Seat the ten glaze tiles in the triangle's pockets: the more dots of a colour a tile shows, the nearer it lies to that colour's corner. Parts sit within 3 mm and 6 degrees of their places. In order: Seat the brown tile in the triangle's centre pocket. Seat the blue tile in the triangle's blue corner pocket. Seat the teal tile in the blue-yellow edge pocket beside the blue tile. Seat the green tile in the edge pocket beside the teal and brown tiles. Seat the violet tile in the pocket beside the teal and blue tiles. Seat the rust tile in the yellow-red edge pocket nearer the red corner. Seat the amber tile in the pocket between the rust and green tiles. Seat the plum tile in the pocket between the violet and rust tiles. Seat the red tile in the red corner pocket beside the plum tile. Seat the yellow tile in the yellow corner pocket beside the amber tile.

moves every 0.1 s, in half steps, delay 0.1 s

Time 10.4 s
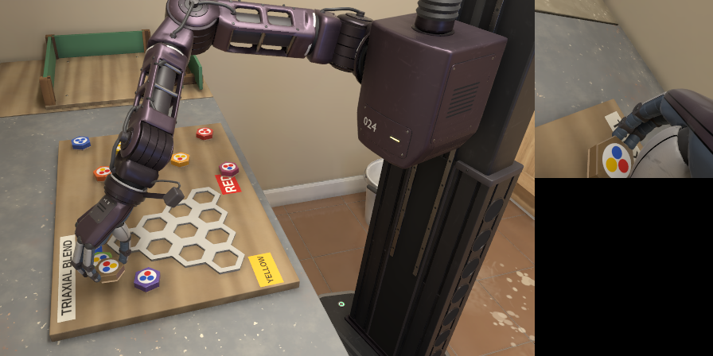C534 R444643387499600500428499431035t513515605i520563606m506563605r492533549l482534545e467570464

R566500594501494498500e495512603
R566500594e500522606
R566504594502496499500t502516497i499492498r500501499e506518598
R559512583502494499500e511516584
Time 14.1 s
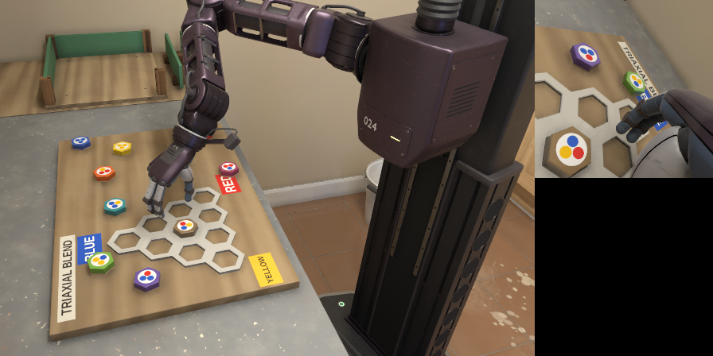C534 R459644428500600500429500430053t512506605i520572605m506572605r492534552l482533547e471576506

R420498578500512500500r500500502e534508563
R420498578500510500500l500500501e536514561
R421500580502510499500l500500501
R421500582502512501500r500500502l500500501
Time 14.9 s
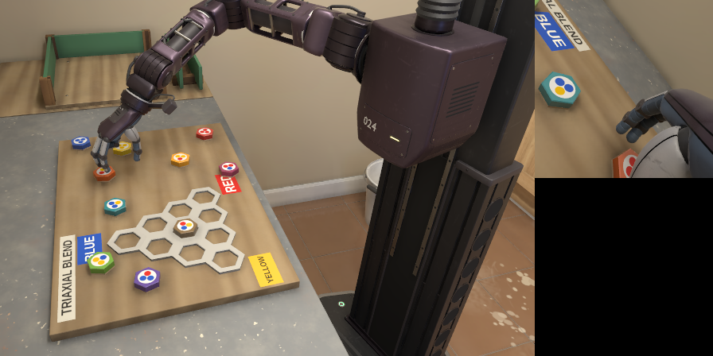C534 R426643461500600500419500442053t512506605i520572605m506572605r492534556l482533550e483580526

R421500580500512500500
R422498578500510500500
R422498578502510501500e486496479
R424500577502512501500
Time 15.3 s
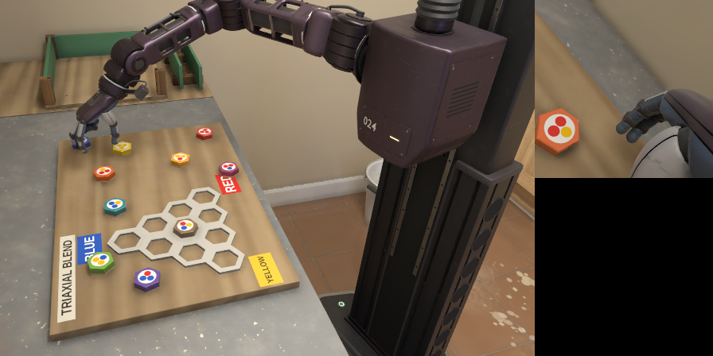C534 R410643478501600499414500448053t512506605i520572605m506572605r492534556l482533550e483580526

R428502570501512502500
R440510560501512502500
R459516540502510501500
R479520522502506501500
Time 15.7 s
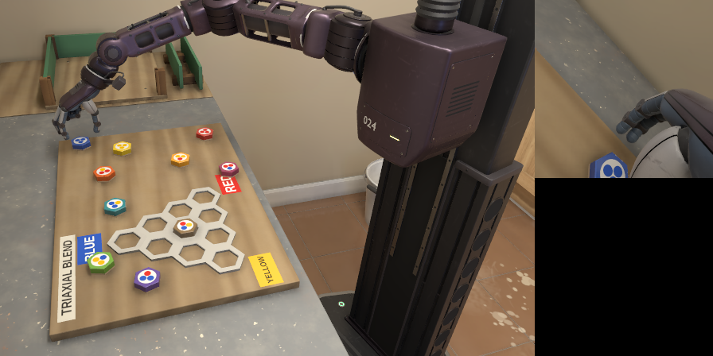C534 R396645491500600499410500456053t512506605i520572605m506572605r492534556l482533550e478582520

R492514508
hold
hold
hold
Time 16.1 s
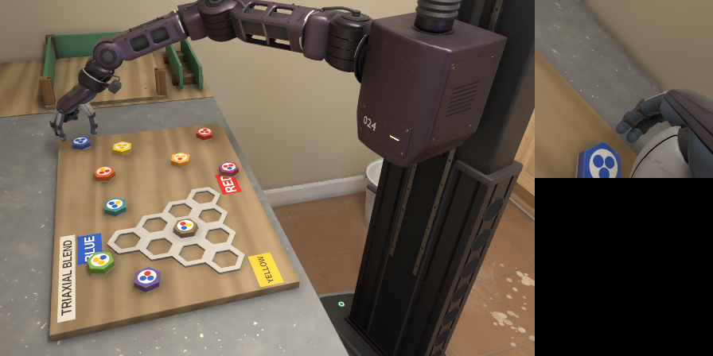C534 R394648493500600500410500457053t512506605i520572605m506572605r492534556l482533550e477584518

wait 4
R503510497t500504500i500495500m500495500
R503524497
R503526497t500504500i500495500m500495500
R504518499500502500500t500504500i500495500m500495500
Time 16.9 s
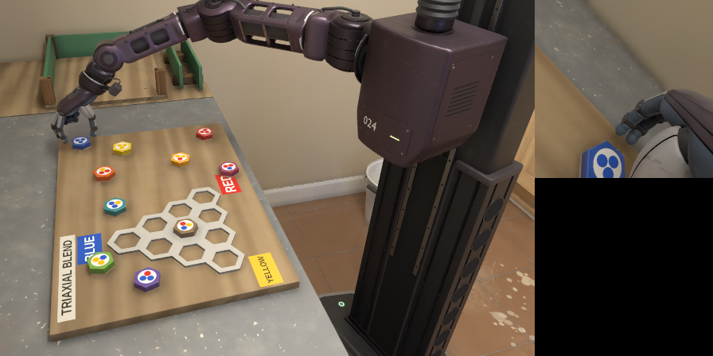C534 R394650493500600500410500457048t513509605i520569605m506569605r492534556l482533550e476585517

Rt500504500i500495500m500495500
Rt500504500i500495500m500495500
Rt500504500i500495500m500495500
Rt500499500i500497500m500498500
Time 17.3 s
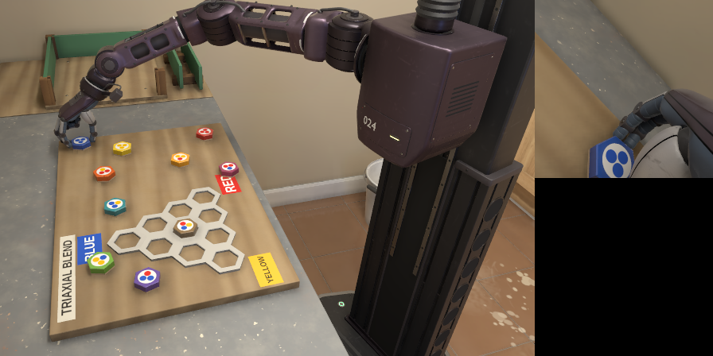C534 R394652493500600500409500458038t513512605i520563605m506564605r492534556l482533550e476586517

Rt500506499r500500499
Rt501513498i499496499m499496499r500500497l500500498
Rt501518497i499494499m499494498
Rt501515498l501500498
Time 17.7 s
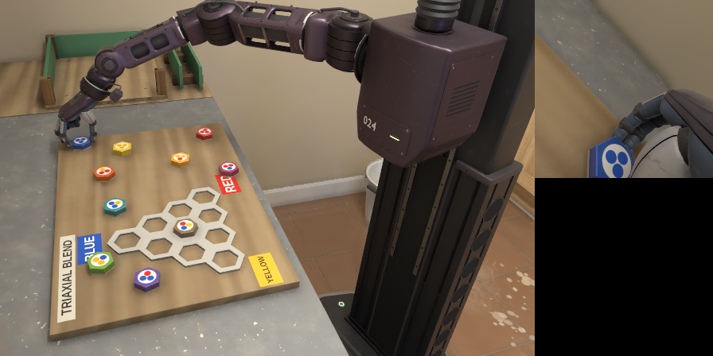C534 R394652493500600500409500458036t513514604i520562605m505562605r492534554l482533549e476586517

R501496498t501516497i499491498m500491497r500500498l501500498
R501490498r499500498
R505474495500496500500r499500498l500500498
R511458487500494500500m500492498r500500498l500500498
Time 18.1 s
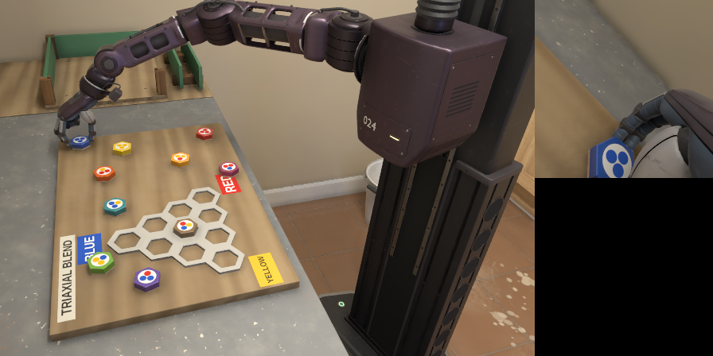C534 R394651493500600500409500457035t513514604i520562605m505562605r492534552l483533547e476586516

R526454460500492500500
R545460429500490500500r500500498l500500498
R555474408500488500500
R561488398500486500500
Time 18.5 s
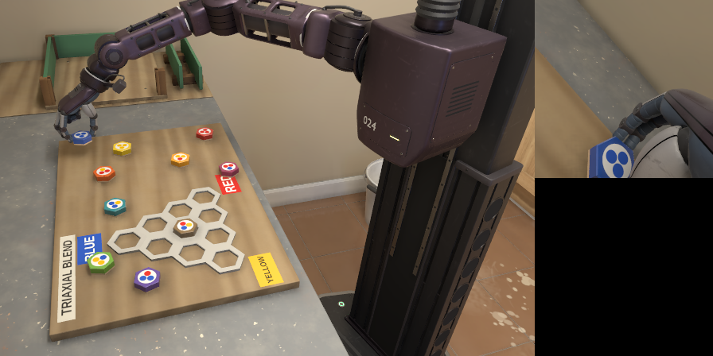C534 R400643483500600500412500452035t513514604i520562605m505562605r492533550l482533545e478581520

R562498395500486500500r500501499l500501499e498486494
R564500395500486500500
R562498395499488498500
R562498395499488498500
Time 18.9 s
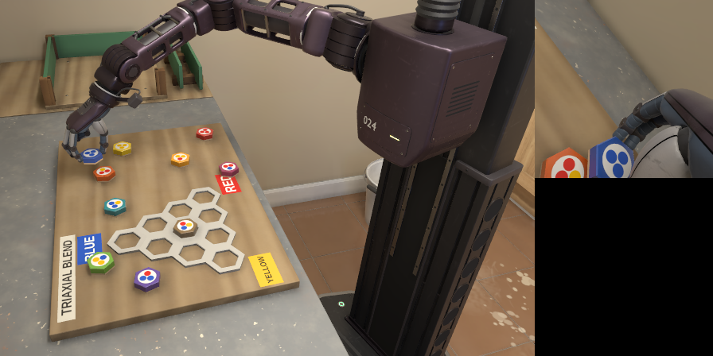C534 R412643462499600501417500444035t513514604i520562605m505562605r492534548l482534543e478578520

R562498395498488499500r500501499l500501499
R562498395498486501500
R562500395500486500500e476492451
R562500395500486500500e473492441
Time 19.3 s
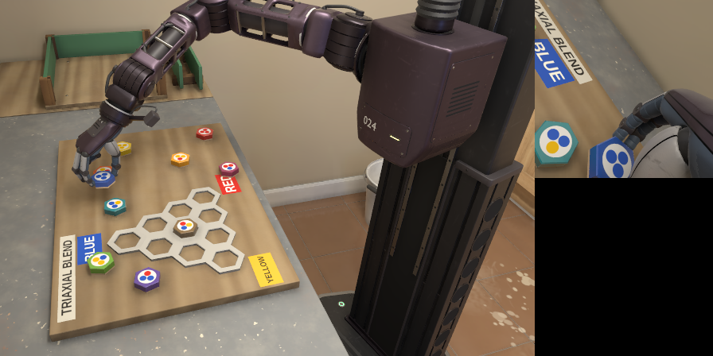C534 R424643441500600500423500437035t513514604i520562605m505562605r492535548l482535543e474578513

R561498398500488500500r499501499e474494437
R561502400500488500500e477496434
R556510410500488500500
R546520425499488498500
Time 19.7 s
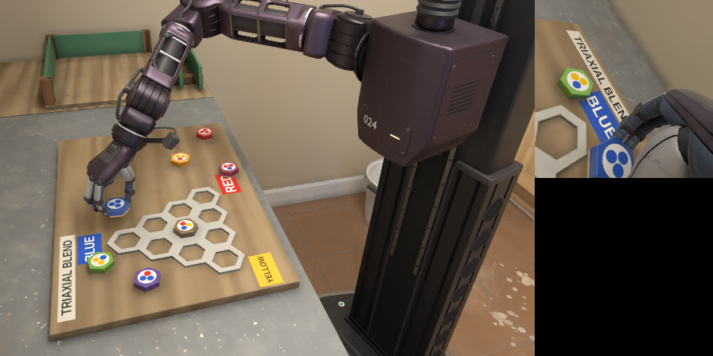C534 R436643421500600500429500430035t513514604i520562605m505562605r491536547l482535542e469576500

R530526450498490499500
R516532477498492501500
R507520494
R502506499500498500500
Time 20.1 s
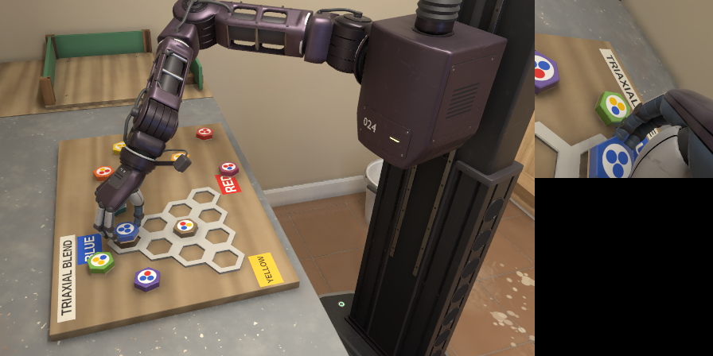C534 R441649412500600500433500426035t513514604i520562605m505562605r491536547l482535542e467579492

hold
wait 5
R502500501
hold
hold
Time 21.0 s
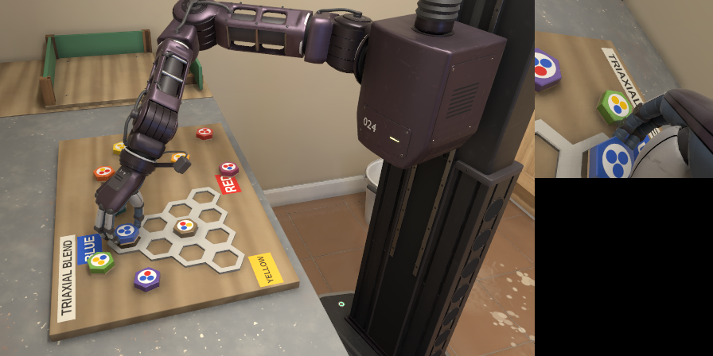C534 R441649412500600500434500425035t513514604i520562605m505562605r491536547l482535542e467580492

R502498499
hold
R502500499
R502506499
R502510499
R502510499
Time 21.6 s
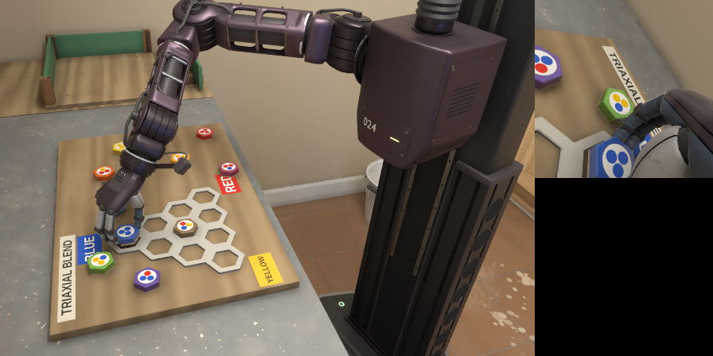C534 R441651412500600500434500425035t513514604i520562605m505562605r491536547l482535542e467580492

R502510499
hold
R502504499
Rt500516497
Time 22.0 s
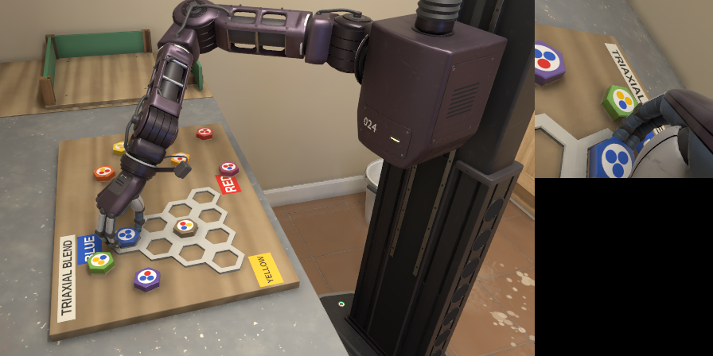C534 R441652412500600500434500425035t513514604i520562605m505562605r491536547l482535542e467581491

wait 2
R502498499500498500500t500511498i500495499m500495498
Rt500502500i500499500m500499500
Rt500498500i500502500m500502500
Rt500497500i500504500m500504500
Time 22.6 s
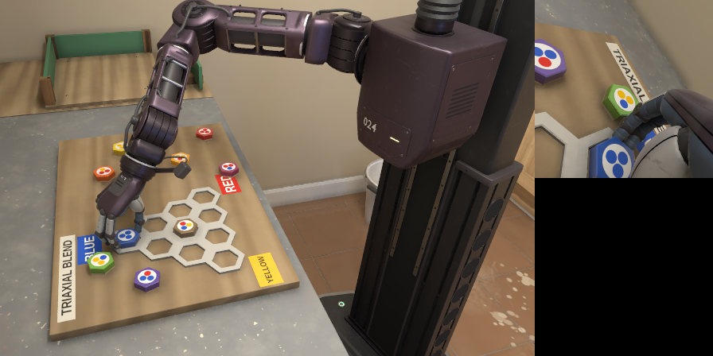C534 R441652412500600500434500425036t512513604i520562605m506562605r491536547l482535542e467582491

Rt500494500i500507500m500508500r500500501l500500501
R502494499t500493500i500509500m500509500r500499503l500499503
R502480499501494502500t500496500i500506500m500506500l501498503
R499466504501486502500r500498505l501499504
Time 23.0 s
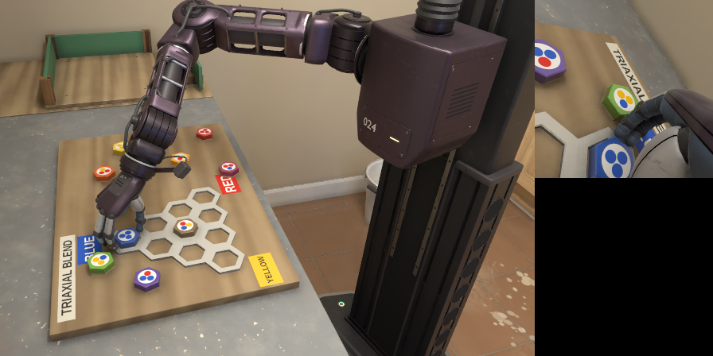C534 R441652412500600500434500425049t512508605i520569605m506569605r491536548l481534543e467581491

R490458525500478500500r500500503e508464529
R479460552500472500500r500500503l500500502
R467472569500470500500r500500503l500500501
R463488577500468500500r500500502l500500501
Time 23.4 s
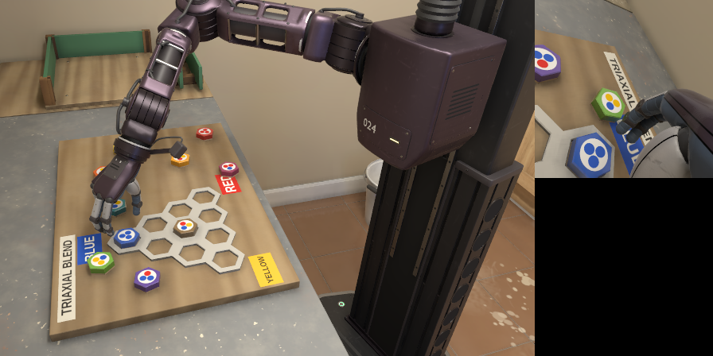C534 R438645417500600500445500416053t512506605i520572605m506572605r491535552l482533547e468576497

R466502572500468500500l500500501
R471508560500468500500r500500501l500500501
R482516538500474500500l500500501
R493520519500480500500
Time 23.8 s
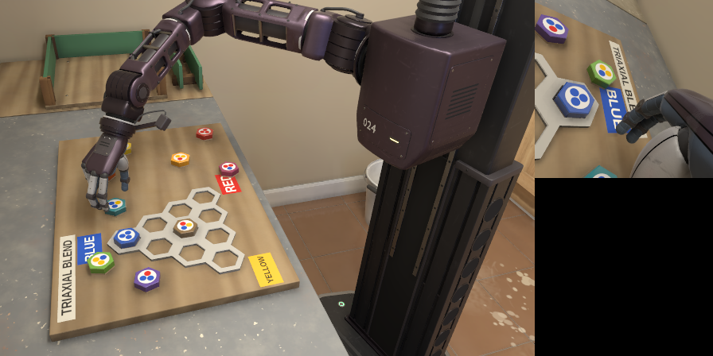C534 R431644432500600500464500407053t512506605i520572605m506572605r491534554l482533549e471578507

R500516506501488502500l501500501
hold
hold
hold
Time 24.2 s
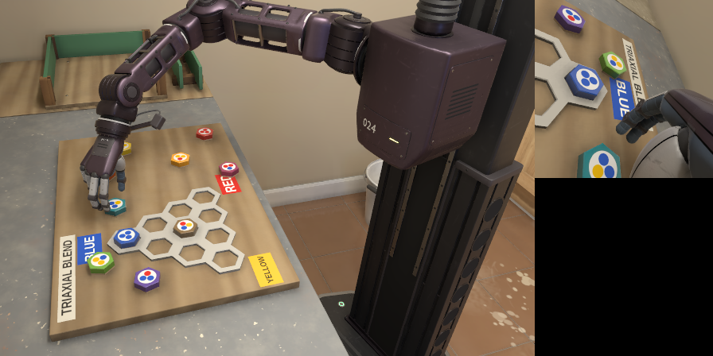C534 R430647435499600500473499404053t512506605i520572605m506572605r491534555l482533550e471581508

R502512499t500505500i500495500m500495500
R502524499
R502526499t500505500i500495500m500495500
R502518499t500504500i500495500m500495500
Rt500504500i500495500m500495500
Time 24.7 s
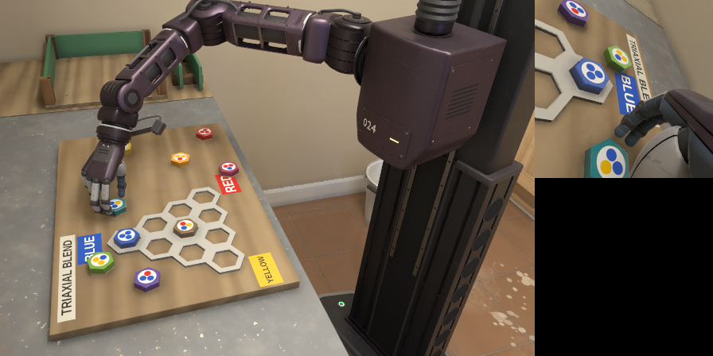C534 R430651435500600500473500404044t512511605i520567605m506567605r491534555l482533550e471583507

Rt500504500i500495500m500495500
Rt500504500i500495500m500495500
Rt500502500i500499500m500499500
Rt501509499i499497499m500497499r500500499l500500499
Rt501515497i499495499m499495498r500500497l500500498
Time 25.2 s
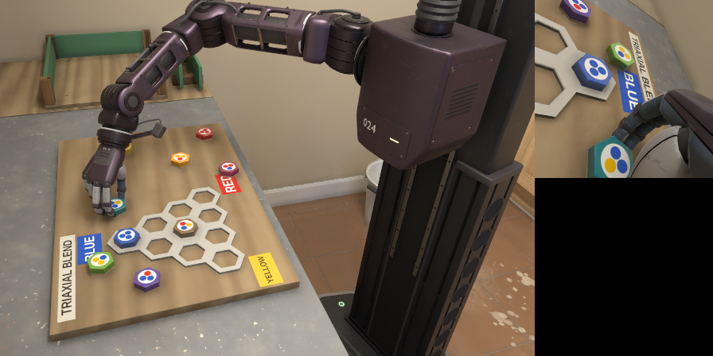C534 R430652435499600500473499404037t512512605i520562606m506562606r491534555l482533550e471584507

Rt501516497i499493499m499494498
Rt501516497i499491499m500492498l501500498
Rr500500498l501501498
R503492497m500491498r500500498
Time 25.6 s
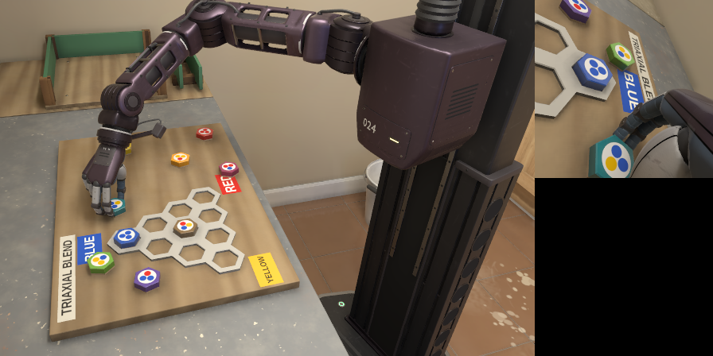C534 R430652435499600500473499404035t513515604i520563605m505563605r491534553l482533548e471584507

R505478496502504499500r500500498l500500498e498484501
R509462493502510499500e503468503
R527456476500518500500r500500498l500500498
R550460455500522500500e498470494
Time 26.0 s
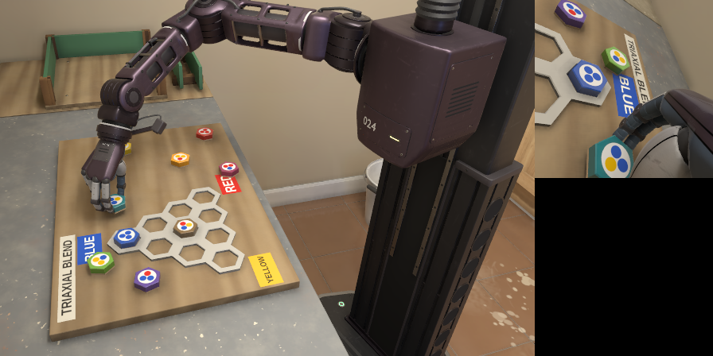C534 R430649434500600500470500404035t513514604i520562606m505562605r492534550l482534545e471580507

R566472438500524500500e496478487
R571486433500526500500r500501498l500501499e490492472
R574498430500528500500e486500458
R571502433498528501500e485506452
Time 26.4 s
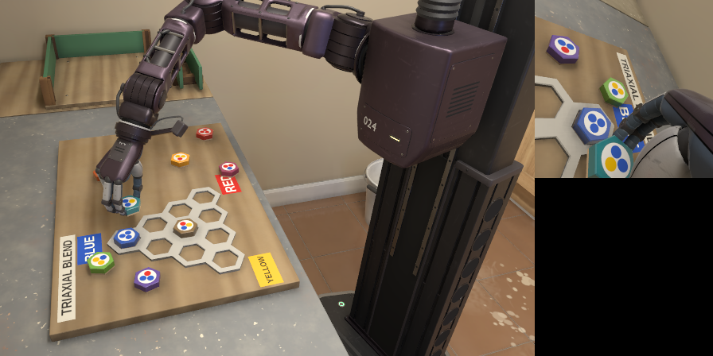C534 R442643423500600501455500410035t513514604i520562606m505562605r492534549l482534544e470576504

R564512439498528499500
R553522450498526499500
R533530468500522500500
R517528485500516500500
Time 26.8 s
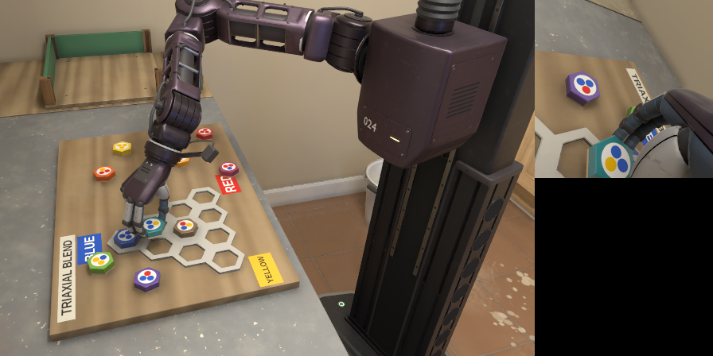C534 R454646411500600500439500420035t513514604i520562606m505562605r492535548l482535543e467578493

R507516496
hold
R502500499
hold
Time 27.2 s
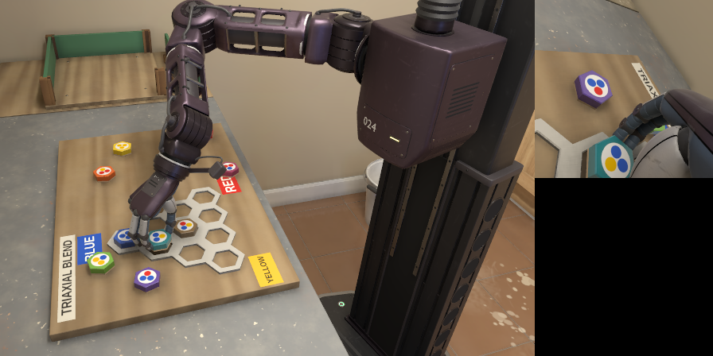C534 R456649409500600500434500425035t513514604i520562606m505562605r492535548l482535543e466581490

Rt500516497r500501499
R502500499
R502504501
R502510501
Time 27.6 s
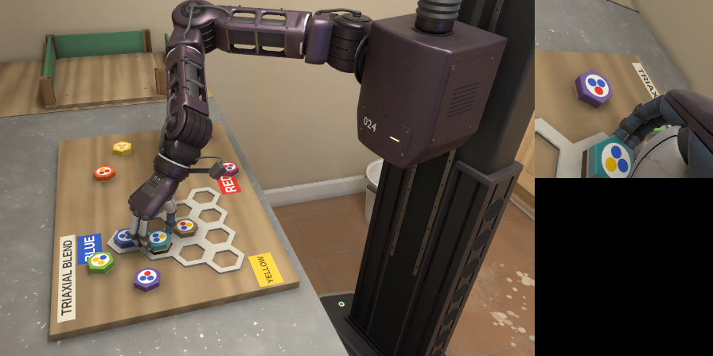C534 R456650409500600500434500425035t512514604i520562606m505562605r492536547l482535543e466582490

R502512501
R502512499
R502508499
hold
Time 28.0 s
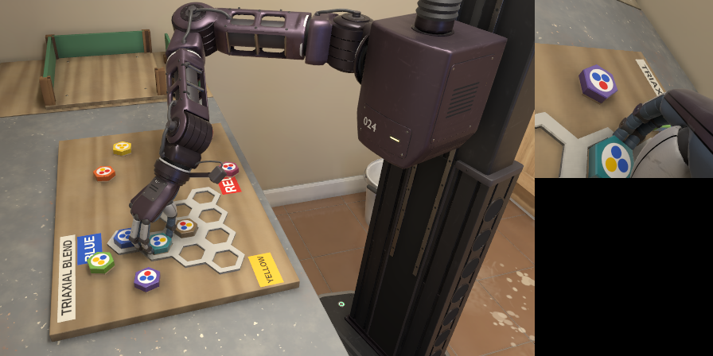C534 R456652409500600500434500425035t512514604i520562606m505562605r492536547l482535543e466583490

hold
Rt500511499i500494499m500494499
Rt500503500i500498500m500498500
R502498499t500499500i500501500m500501500
Rt500497500i500504500m500504500
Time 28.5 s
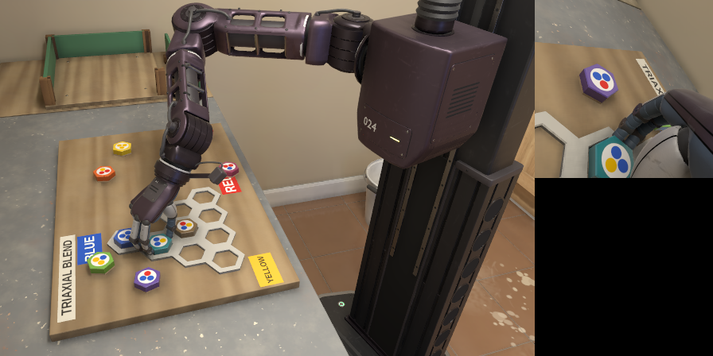C534 R456652409500600500434500425036t512513605i520562606m505562606r492536547l482535543e466583490

R502498499500498500500t500495500i500507500m500506500
R502496499t501491499i500510499m500510499r500498502l500499503
R499482498500504500500t501495500i500507500m500507500r500498505
R495466495500510500500r500499504l501498503
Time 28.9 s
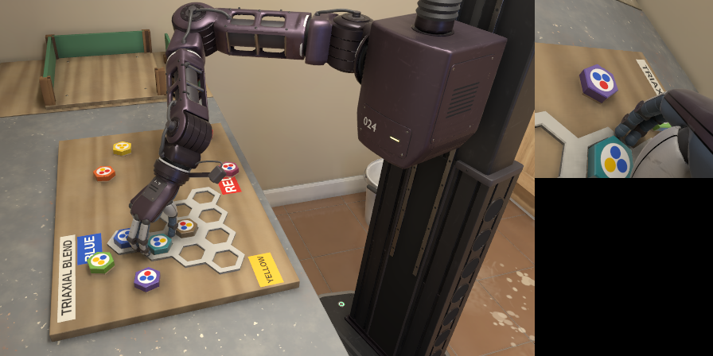C534 R456652410500600500435500424051t512507604i520571605m506571605r492535548l482534545e466583490

R474458482501516502500r500500503l501498503
R452460470501520502500t500501500i500499500r500500502e496474462
R432474459500524500500m500499500
R425488454500524500500r500500502l500500501
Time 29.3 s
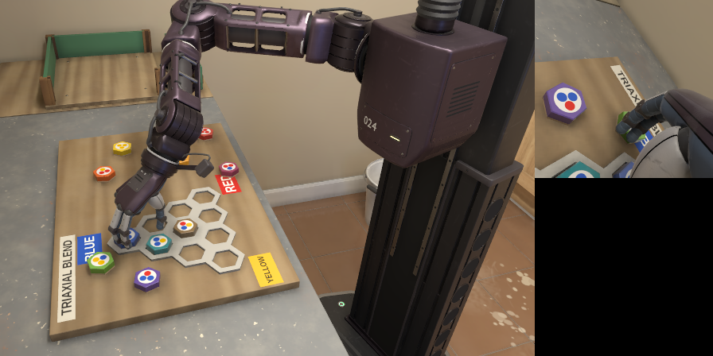C534 R449644405500600500426500433054t513506605i520572606m506573606r492534552l482532548e466579487

R430502457500522500500
R440508463501522502500r500500502
R462516475501518502500l500501501
R482520486501514502500r500500502
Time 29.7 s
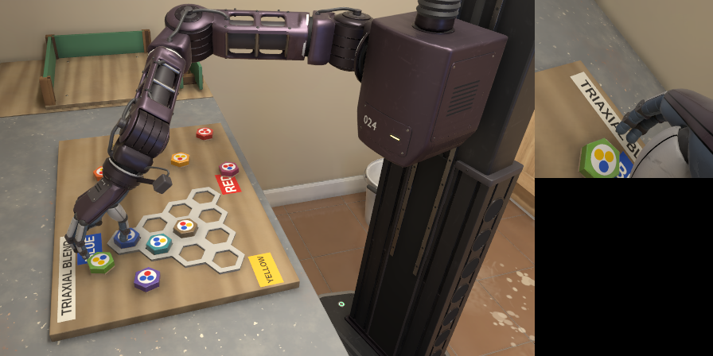C534 R435645397500600500416500445053t513507605i520572606m506572606r492534554l482532549e465580475

R495516495
hold
hold
hold
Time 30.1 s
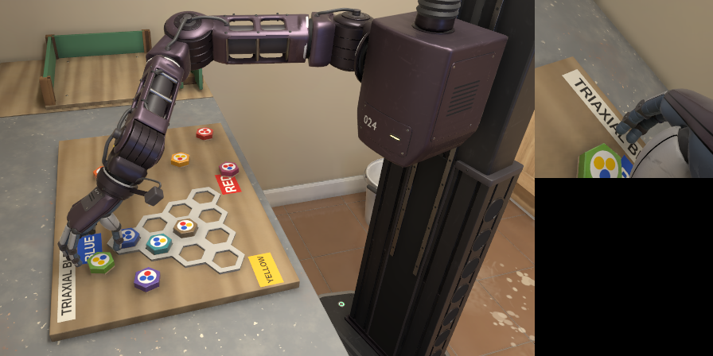C534 R433648396500600500414500449053t513507605i520572606m506572606r492534556l482533550e466582472

R502512499t500505500i500496500m500495500e499500496
R502524499
R502524499i500496500m500495500
R502516499t500504500i500495500m500494500
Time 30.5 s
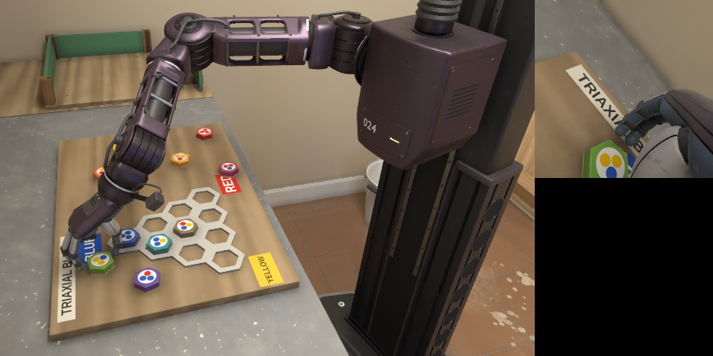C534 R433651396500600500414500449045t513510605i520569606m506568606r492534556l482533550e466583471

Rt500504500i500495500m500494500
Rt500504500i500495500m500494500
Rt500501500i500494500
Rt500499500i500494500m500499499
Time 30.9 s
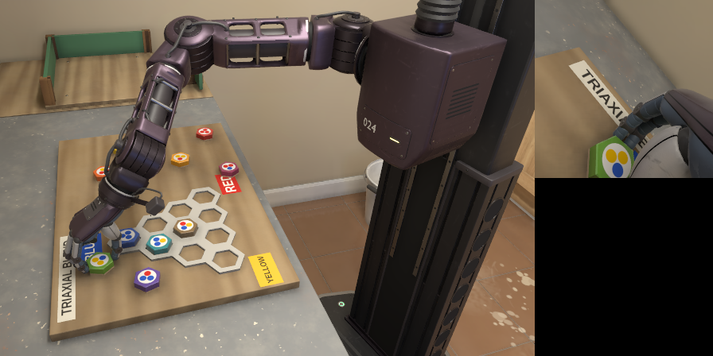C534 R433652396500600500414500449038t513513605i520563606m506563606r492534556l482533550e466584471

Rt500503500i500498500m500497499
Rt501511498i500498499m500495498r500500498l500500499
Rt501517497i499496498m500493498l501500498
Rt501517497i499494498m499492498r500500497
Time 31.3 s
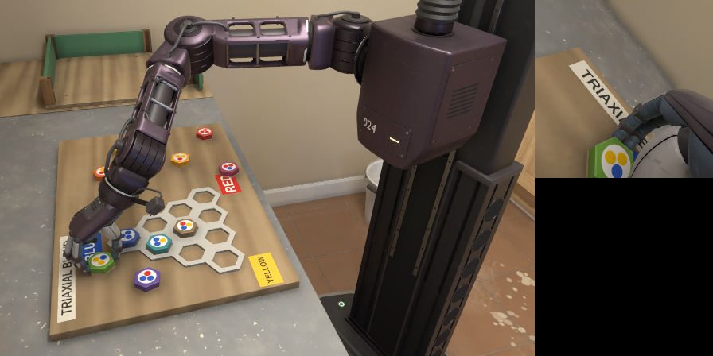C534 R433652396500600500414500449036t513513604i520562606m506561605r492534555l482533549e466584471

Ri499492498m499491497l501500498
R504492499r500500498l500500498
R506476500500498500500r500500498
R513460503500494500500t500516497m500491498r500500498l500500498
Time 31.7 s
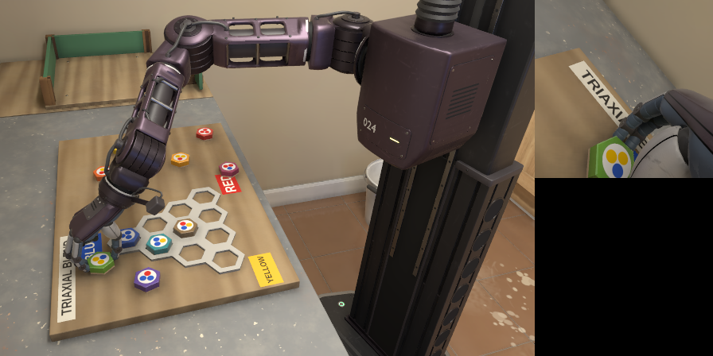C534 R434652396500600500414500449035t513514604i520562605m505561605r492534552l482533547e466584471

R540456510500488500500
R569460516500484500500r500500498l500501498
R589472523500482500500e500480544
R601486526500482500500r500500498e501488539
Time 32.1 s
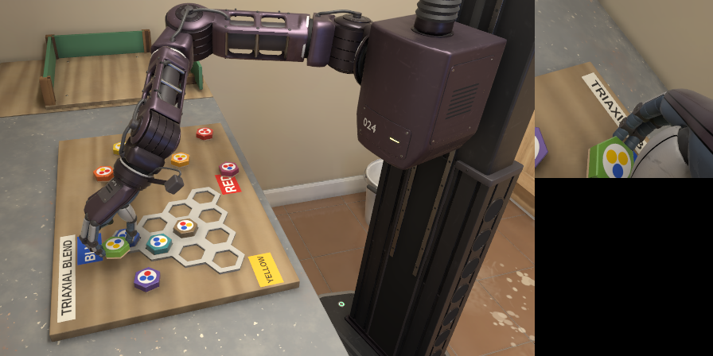C534 R443644399500600500419500442035t513514604i520562605m505561606r492534550l482533545e465580476

R605498527499482498500e502494529
R603506525499482498500e502502522
R591514522500482500500r499501499l500501499
R578524518502482499500
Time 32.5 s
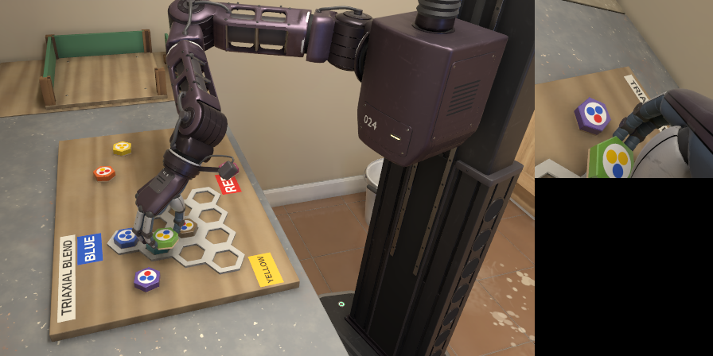C534 R463643404500600499427499432035t513514604i520562605m505561606r492534549l482534544e466578483

R551530511502484499500
R524530506501490498500
R509518502m500491497r500501499
R502506499500498500500
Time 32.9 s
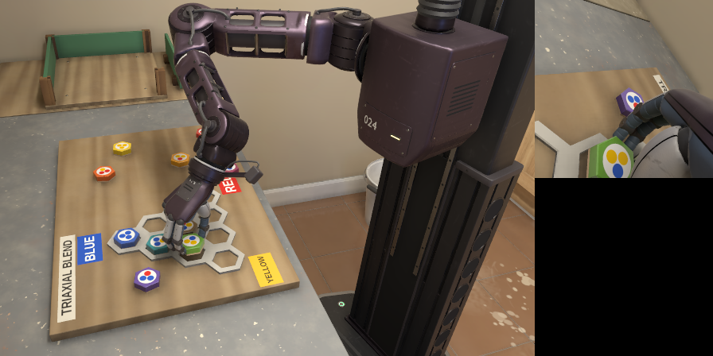C534 R471649406500600500433500426035t513514604i520562605m505561606r491535548l482535543e466582484

R502500499
hold
hold
R501500498
R499506498500498500500
